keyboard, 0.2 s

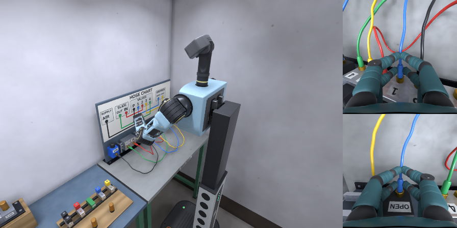R -8 798 1334, 7 100 -4, -54 0 -84, 0, tips 18 -2 131, 19 9 131, -19 12 130, -19 -11 130. L -154 798 1132, 27 93 25, -55 36 -76, 0, tips 19 7 131, 19 -5 131, -19 -10 130, -19 13 131. Base. Camera 892, 2 45 89, 100 -4 0

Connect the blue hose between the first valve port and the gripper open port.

R> a1 w1 thumb 0 -4 2 index 0 4 3 middle 0 3 4 ring 0 -4 3 L> w1 thumb 0 4 2 index 0 -4 4 middle 0 -4 3 ring 0 3 3
